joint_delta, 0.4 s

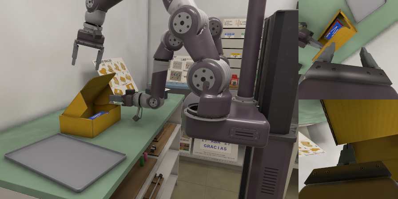R joints -26 15 80 80 28 -83 -1, 516 -86 912, 100 -4 -4, 4 100 3, 2. L joints -13 26 -8 92 -3 54 -41, 534 93 1086, 28 -2 -96, 79 57 22, 78. Torso joints 656. Base. Camera 33 815 1161, 30 -92 -24, -95 -32 2

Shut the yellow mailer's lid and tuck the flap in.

R500500501499499498504498 L412574501413478493268516
